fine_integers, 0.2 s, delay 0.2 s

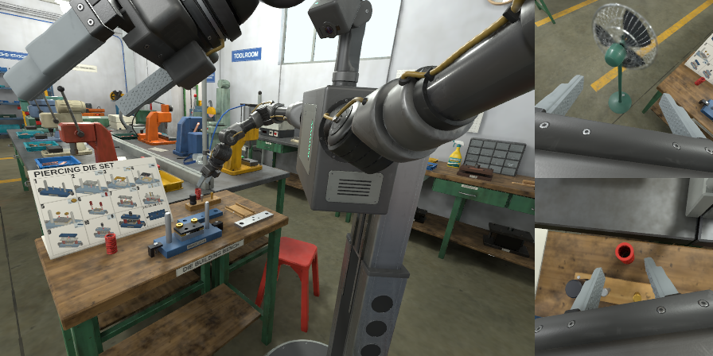R 558 -546 109, 50 -21 -84, -39 -92 0, 58. L 409 449 531, 80 4 -60, -6 -99 -15, 110. Base. Camera 237 702 536, -1 -96 -29, -100 -1 6
55847,-54627,10853,28489,-5729,8427,5821,40866,44872,53082,-27110,1880,-13499,11000,0,0,0

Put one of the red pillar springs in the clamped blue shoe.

56073,-54557,10516,28527,-5731,8480,5871,40866,44908,53058,-27108,1875,-13495,11000,-2,-1,-1
